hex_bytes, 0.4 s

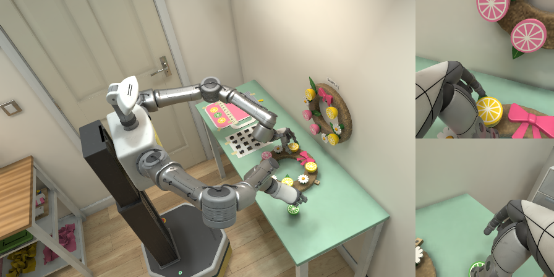R 119 1180 767, 26 90 33, 78 0 -62, 41, tips 12 11 134, 17 90 135, 7 47 80, -11 43 71. L 167 1237 1102, 42 88 -21, -43 -1 -90, 41, tips 12 -11 134, 16 -90 135, 7 -47 79, -11 -44 70. Base. Camera 1301, -15 70 70, 98 21 0

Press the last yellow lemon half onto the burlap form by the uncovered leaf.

8008008008008008009B78008008008008008008008008008008008007449EA5D375D7FD9339A4800800800800800800800800800800800800800800800
